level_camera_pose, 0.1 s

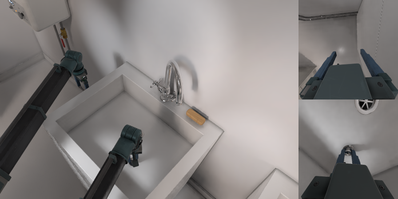R -54 1018 426, -1 100 0, 99 1 12, 21. L -355 1019 852, 0 100 0, 73 0 -69, 80. Camera 1048, 2 79 61, 100 -2 0
R487755357499600500599501512021 L411755463500600500573500431080

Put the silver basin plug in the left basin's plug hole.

R487755357499600500599501512000
